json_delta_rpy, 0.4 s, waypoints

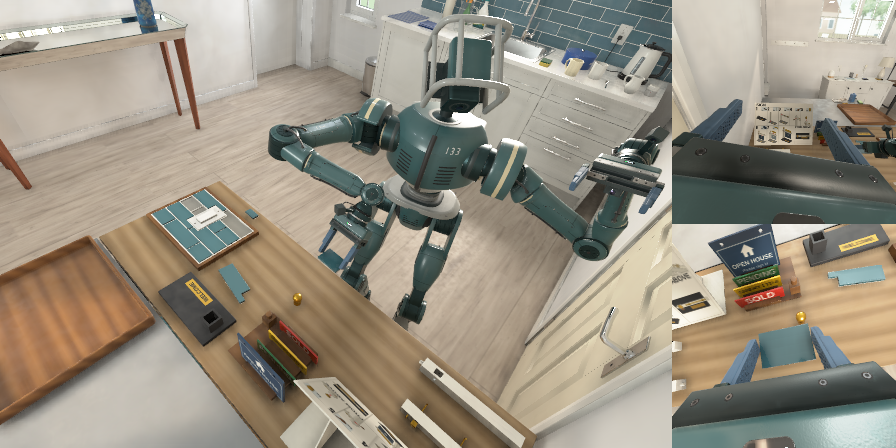R 465 -128 182, 63 -19 -75, -30 -95 -1, 72. L 324 380 547, 95 -32 -7, -33 -93 -18, 110. Base. Camera 1057 99 936, -66 -26 -70, -45 89 9

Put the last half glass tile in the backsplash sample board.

{"right": {"position": {"x": -17.2, "y": -148.0, "z": 0.3}, "rotation": {"roll": -0.2, "pitch": 0.2, "yaw": -0.2}, "grip": 0.57}, "left": {"position": {"x": -0.2, "y": 0.2, "z": 0.6}, "rotation": {"roll": 0.0, "pitch": 0.0, "yaw": 0.1}}, "base": {"forward": 0.0, "left": 0.1, "turn_left": 0.0}}
